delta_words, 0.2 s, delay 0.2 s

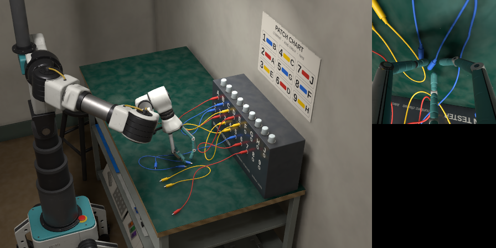R -3 1470 1760, 35 91 -21, 37 7 93, 27, tips 0 -20 199, 17 10 200, -17 10 199. Base. Camera 1489, 0 59 81, 100 0 0

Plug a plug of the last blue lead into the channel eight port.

R left 1 down 13 near 1 ccw 2 open 1t500501500i501500500m500500500 B500500500
